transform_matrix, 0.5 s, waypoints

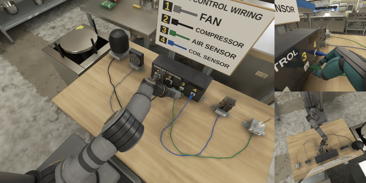R 656 -102 54, 72 -1 -69, -2 -100 0, 2, tips 13 29 104, 13 50 105, 5 38 53. Base. Camera 192 -204 706, 43 36 -83, 61 -79 -3
matrix: 0.690 -0.020 0.723 0.656 -0.017 -1.000 -0.012 -0.102 0.723 -0.004 -0.691 0.054; gripper: 0.002; thumb: 0.013 0.029 0.104; index: 0.013 0.050 0.105; middle: 0.005 0.038 0.053
base: 0.000 0.000 0.000

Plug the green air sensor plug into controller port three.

matrix: 0.690 -0.020 0.724 0.658 -0.017 -1.000 -0.011 -0.101 0.724 -0.005 -0.690 0.054; gripper: 0.000; thumb: 0.015 0.044 0.100; index: 0.015 0.037 0.101
